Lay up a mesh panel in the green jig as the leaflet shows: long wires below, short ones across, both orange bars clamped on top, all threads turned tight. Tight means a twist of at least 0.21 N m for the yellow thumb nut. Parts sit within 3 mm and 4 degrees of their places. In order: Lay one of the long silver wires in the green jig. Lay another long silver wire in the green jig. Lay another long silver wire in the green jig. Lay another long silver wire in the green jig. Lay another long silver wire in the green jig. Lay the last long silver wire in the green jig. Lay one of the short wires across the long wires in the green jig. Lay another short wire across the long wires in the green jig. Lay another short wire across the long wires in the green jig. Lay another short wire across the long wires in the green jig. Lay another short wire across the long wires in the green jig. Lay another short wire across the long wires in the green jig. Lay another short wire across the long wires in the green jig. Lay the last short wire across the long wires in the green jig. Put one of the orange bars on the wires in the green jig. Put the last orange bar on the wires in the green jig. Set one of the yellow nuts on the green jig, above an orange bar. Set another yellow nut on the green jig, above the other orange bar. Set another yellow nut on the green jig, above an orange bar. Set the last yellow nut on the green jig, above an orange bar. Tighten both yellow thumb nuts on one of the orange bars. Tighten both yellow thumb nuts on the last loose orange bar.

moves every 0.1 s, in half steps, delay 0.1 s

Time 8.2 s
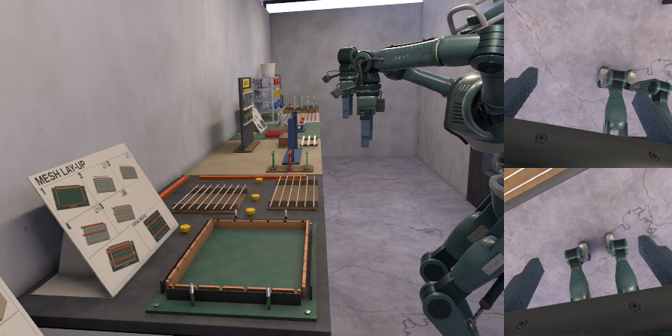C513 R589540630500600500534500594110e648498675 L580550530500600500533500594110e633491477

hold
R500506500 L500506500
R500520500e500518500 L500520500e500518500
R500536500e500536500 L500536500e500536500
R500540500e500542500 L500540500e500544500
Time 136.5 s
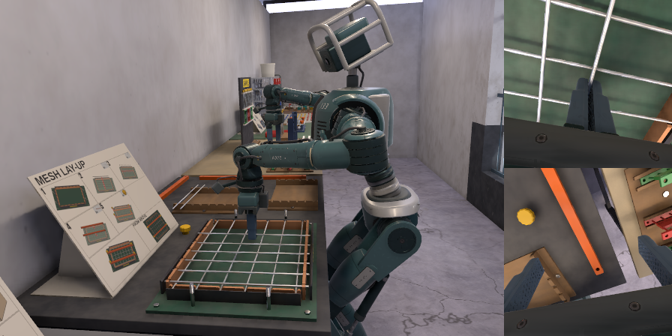C513 R522571684500600500534500594110e583532724 L497605498500600500515500599003e559540456

L500508500500500498513
hold
hold
hold
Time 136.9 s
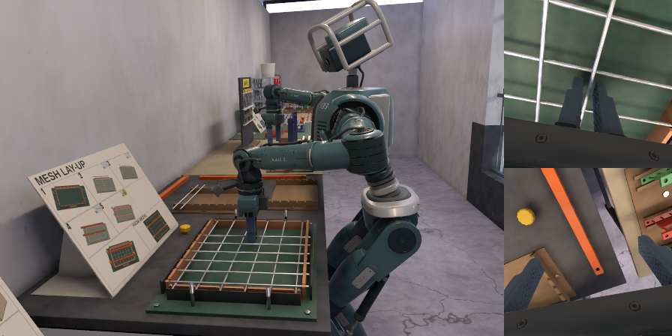C513 R522571684500600500534500594110e583533724 L497606498501600500515500599016e558540456

hold
hold
L500474500
L499448504500502500528
L491436521500510500500
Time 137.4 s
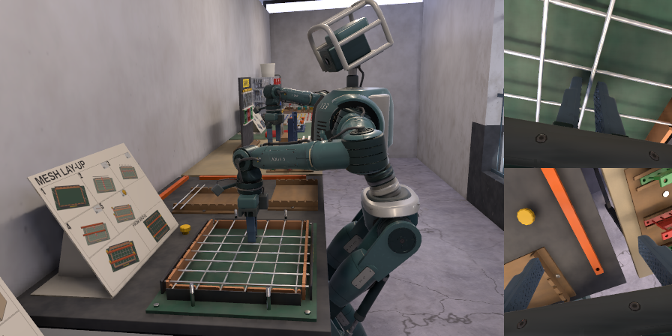C513 R522571684500600500534500594110e583533724 L497602498501600500515500599016e559540456

L478438540500518500500
L466458564498526500500
L458480581498534500500
L455488588500538500500e405450537
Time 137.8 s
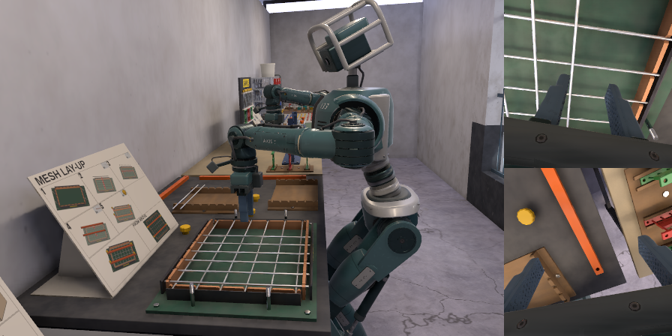C513 R522571684500600500534500594110e583532724 L493592507501600500527500596044e550536458

L455490588502538500500e412450543
L455490588502536500500
L457492588500536500500
L455490588500538500500
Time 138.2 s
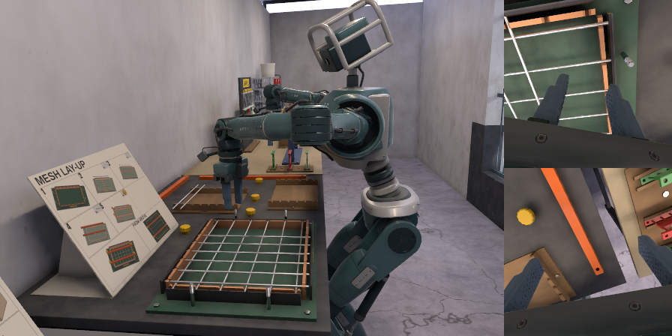C513 R522571684500600500534500594110e583532724 L482589528501600499556500583044e525524471

L455490588502538500500
L454490590501538502500
L457490588501538502500e439482578
L454490590502538500500e444482581
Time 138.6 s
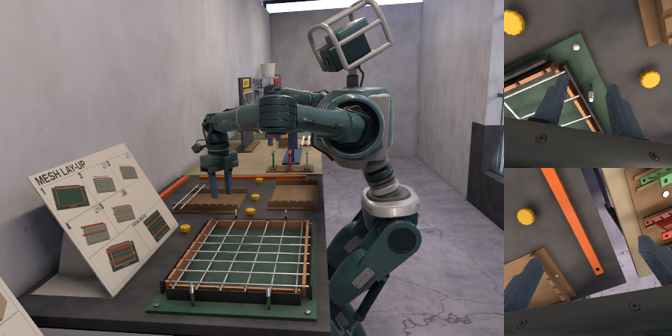C513 R522571684500600500534500594110e583532724 L472587548501600499577500563044e510520487

L455490588500536500500
L455490588500538502500
L455490588501538502500
L455490588502536500500
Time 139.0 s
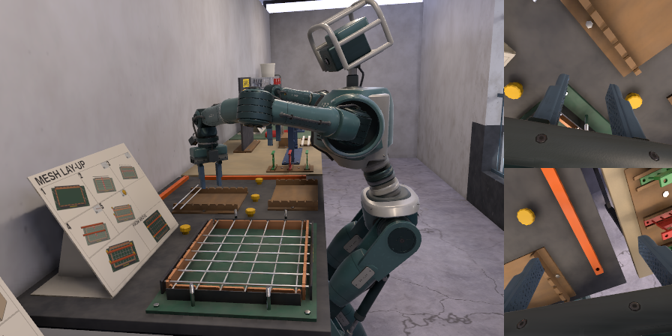C513 R522571684500600500534500594110e583532724 L463585565501600499591500542044e501519501

L455490588502536500500
L455490588501538502500e480502596
L455492588500538502500
L452490589500538502500
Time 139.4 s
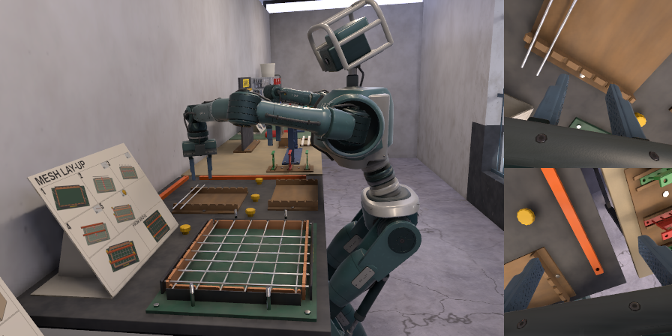C513 R522571684500600500534500594110e583532724 L454583584501600500599499515044e495521521

L456490584501536502500
L464492566501528502500
L475494545500520502500
L486498523
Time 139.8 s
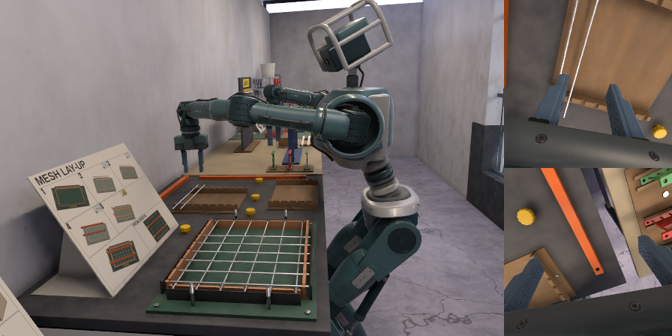C513 R522571684500600500534500594110e583532724 L444581603501600500599499488044e495525548

hold
hold
L499500498
hold
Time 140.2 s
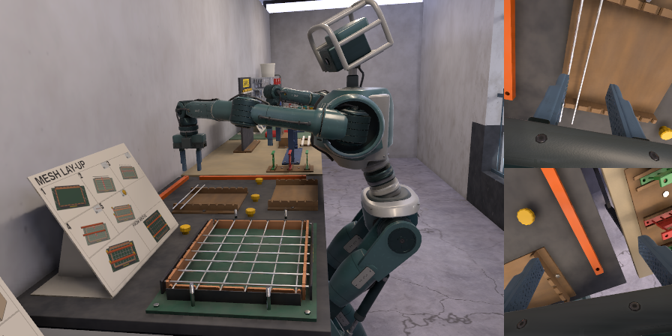C513 R522571684500600500534500594110e583532724 L443581605500600500599500485044e495525550

hold
L500522500500500500474
L500548500
L499574498500502500500
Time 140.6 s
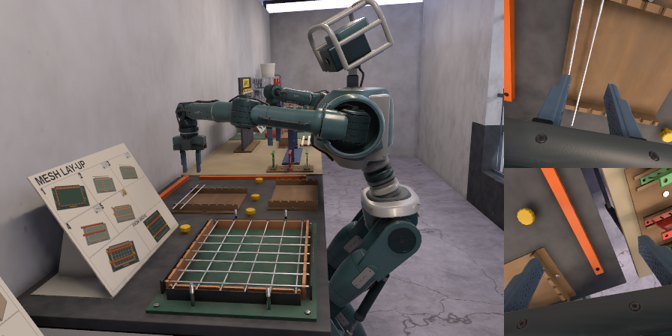C513 R522571684500600500534500594110e583533724 L443586605500600500599500485031e494528550

L499584498e497536497
L500578500e500532502
L500560502
L500548500
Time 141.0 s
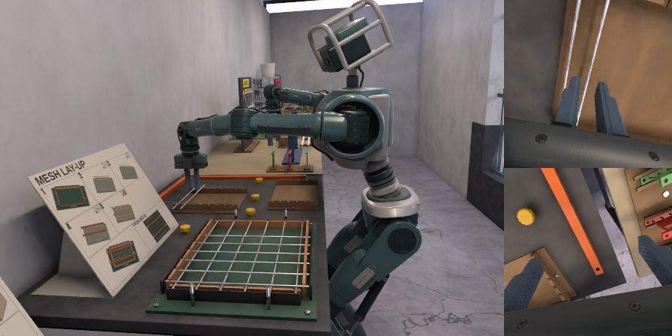C513 R522571684500600500534500594110e583533724 L443602604500600500599500484018e494536550

L500538500
L500522500
L500506500
hold
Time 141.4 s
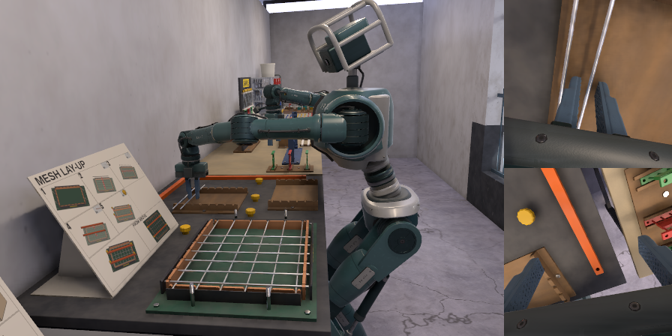C513 R522571684500600500534500594110e583533724 L443607604500600500599500484018e494539551

hold
L500500500500500500482
hold
hold
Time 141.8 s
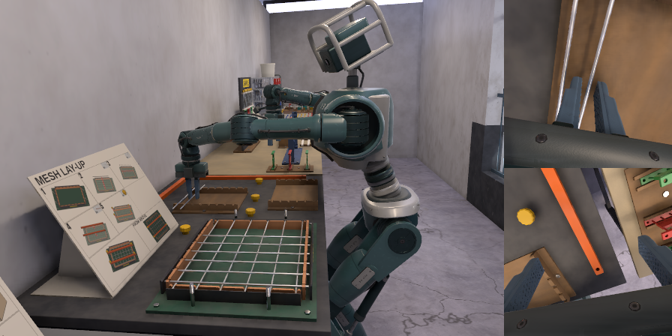C513 R522571684500600500534500594110e583533724 L443607604500600500599500484007e494539551

hold
hold
hold
L500478500
L500454498
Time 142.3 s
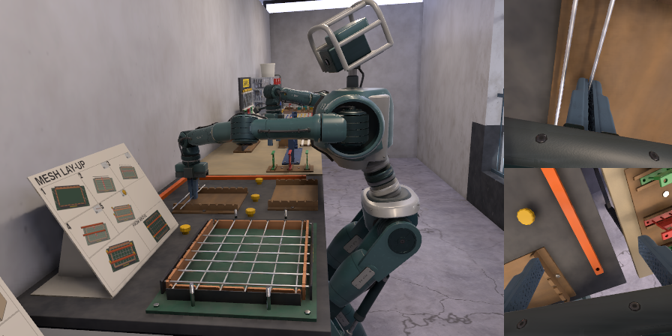C513 R522571684500600500534500594110e583533724 L443607604500600500599500484003e494538550

L508436485500496500500
L517432471500488500500
L527452453500478500500e495452425
L537478439500470498500
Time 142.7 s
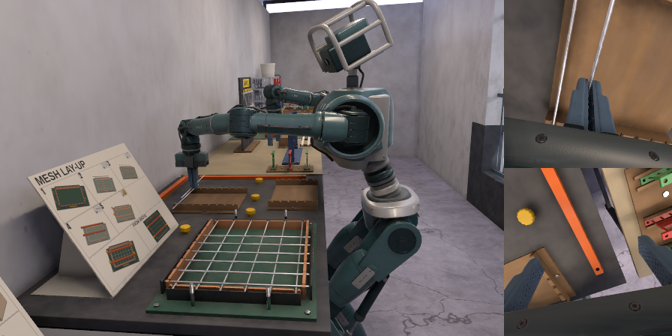C513 R522571684500600500534500594110e583533724 L445594600499600500600501491003e493529540

L541494430500466498500
L544498426500464498500
L546500427500464498500
L545502424500464498500e520478414
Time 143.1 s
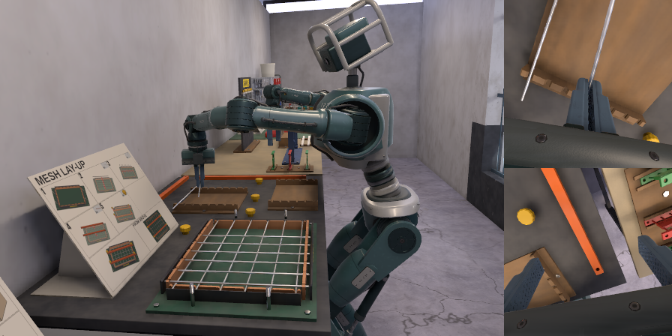C513 R522571684500600500534500594110e583532724 L455592585499600500599500516003e494524519

L544502426499464498500e522484423
L544500426499464498500e526488424
L544500426500464500500
L544500426500464500500
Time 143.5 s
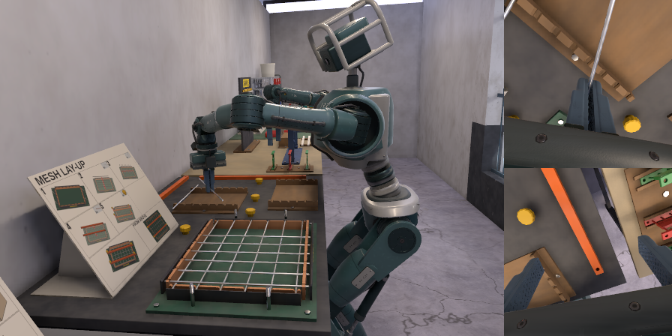C513 R522571684500600500534500594110e583532724 L464592569500600500591500542003e500521502

L544500428500464498500
L544500426499464498500
L544500426498466500500
L544500428500466500500e552500436
